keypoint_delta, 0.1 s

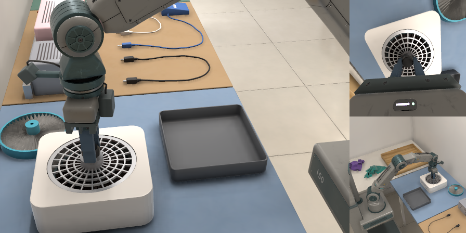R -145 490 605, -1 100 -1, 1 1 100, 29. Camera 1392, 0 57 82, 100 0 0

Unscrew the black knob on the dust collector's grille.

R499500500501501511498500491
